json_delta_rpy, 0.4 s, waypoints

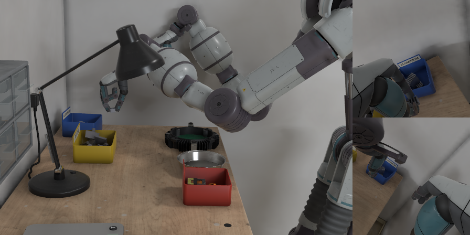R 645 -321 208, 0 0 -100, 99 10 0, 119, tips 21 -14 152, 30 130 154, 6 130 155. L 780 -120 103, 0 -3 -100, -96 -27 1, 1, tips 24 -45 153, 23 -79 155, 9 -56 78. Base. Camera 396 1662 567, 8 -96 -27, -100 -9 3

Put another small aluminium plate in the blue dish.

{"right": {"position": {"x": -0.1, "y": 0.1, "z": -0.3}, "rotation": {"roll": 0.1, "pitch": 0.0, "yaw": 0.0}}, "left": {"position": {"x": 95.6, "y": -14.0, "z": -4.3}, "rotation": {"roll": 1.5, "pitch": 0.2, "yaw": 0.1}, "grip": 0.00, "thumb": {"thumb_x": -1.0, "thumb_y": -10.1, "thumb_z": -3.0}, "index": {"index_x": 1.4, "index_y": 11.4, "index_z": -3.0}, "middle": {"middle_x": 0.0, "middle_y": 0.0, "middle_z": -0.1}}, "base": {"forward": -0.1, "left": -0.1, "turn_left": 0.0}}
